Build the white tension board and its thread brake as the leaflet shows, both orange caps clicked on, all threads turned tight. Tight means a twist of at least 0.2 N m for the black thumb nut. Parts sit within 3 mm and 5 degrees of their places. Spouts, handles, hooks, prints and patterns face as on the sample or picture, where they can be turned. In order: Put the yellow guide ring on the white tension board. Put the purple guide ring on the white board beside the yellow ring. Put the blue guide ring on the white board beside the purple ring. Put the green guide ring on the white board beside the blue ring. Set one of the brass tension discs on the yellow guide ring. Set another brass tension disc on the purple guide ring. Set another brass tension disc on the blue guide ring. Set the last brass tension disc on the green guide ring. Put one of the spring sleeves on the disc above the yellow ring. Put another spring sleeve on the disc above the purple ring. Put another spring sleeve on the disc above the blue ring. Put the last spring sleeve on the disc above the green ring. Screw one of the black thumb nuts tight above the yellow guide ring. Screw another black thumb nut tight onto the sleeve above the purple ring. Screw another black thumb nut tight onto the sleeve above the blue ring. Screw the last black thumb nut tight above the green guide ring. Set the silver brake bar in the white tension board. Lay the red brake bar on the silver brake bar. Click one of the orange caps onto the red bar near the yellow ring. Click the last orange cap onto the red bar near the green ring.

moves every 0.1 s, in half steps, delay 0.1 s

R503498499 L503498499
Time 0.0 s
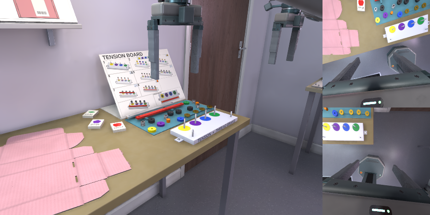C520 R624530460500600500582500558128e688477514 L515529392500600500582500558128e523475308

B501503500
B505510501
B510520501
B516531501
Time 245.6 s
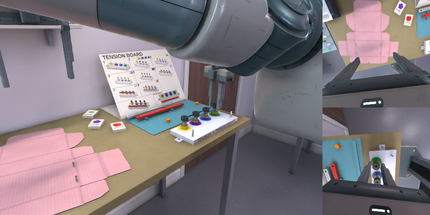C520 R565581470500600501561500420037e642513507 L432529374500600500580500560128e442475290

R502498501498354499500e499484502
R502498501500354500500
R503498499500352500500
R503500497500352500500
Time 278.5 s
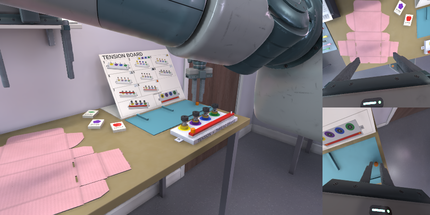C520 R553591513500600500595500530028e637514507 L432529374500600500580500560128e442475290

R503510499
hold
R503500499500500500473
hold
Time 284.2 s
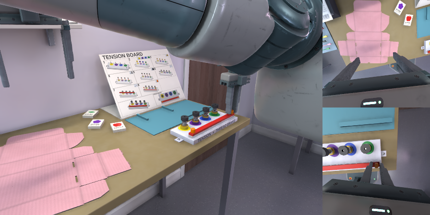C520 R582585463500600500586500550027e655513505 L432529374500600500580500560128e442475290

R502476501
R502448501500500500503
R504414500e500442506
R510386506500500500510
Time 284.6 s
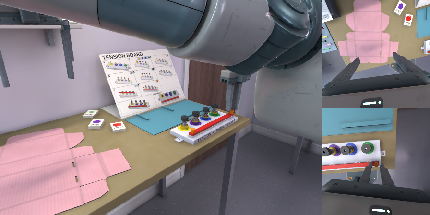C520 R582581463500600500586500550030e655511505 L432529374500600500580500560128e442475290

R520368514
R527366523500500500515
R536370529
R536388529500500500505
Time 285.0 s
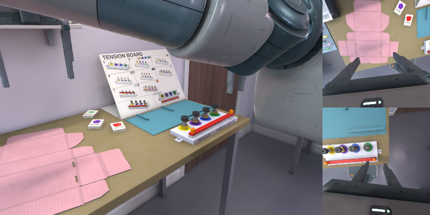C520 R585557466500600500586500550055e661496505 L432529374500600500580500560128e442475290

R531414525e542452486
R522446515
R512472507
hold
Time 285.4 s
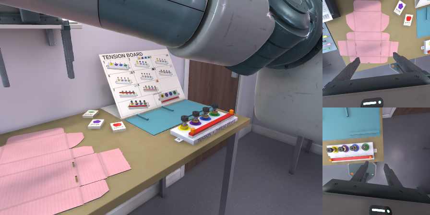C520 R589546469500600500586500551060e666490503 L432529374500600500580500560128e442475290

hold
hold
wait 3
R500500500
hold
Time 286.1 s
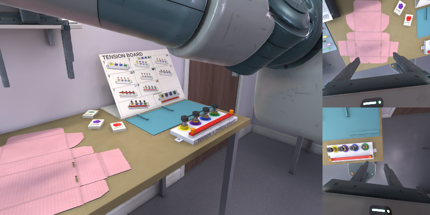C520 R589545470500600500586500550060e666489503 L432529374500600500580500560128e442475290

hold
R503500499
hold
hold
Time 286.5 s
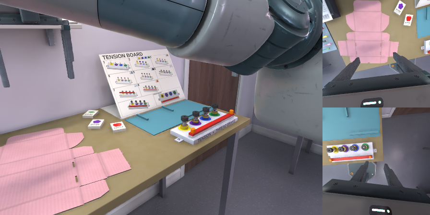C520 R589545470500600500586500550060e666489503 L432529374500600500580500560128e442475290

hold
hold
hold
hold
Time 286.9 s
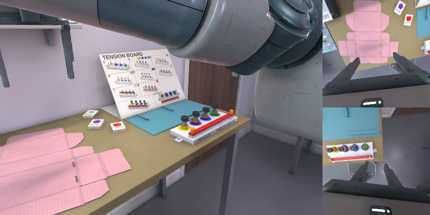C520 R589546470500600500586500550060e666489503 L432529374500600500580500560128e442475290

done
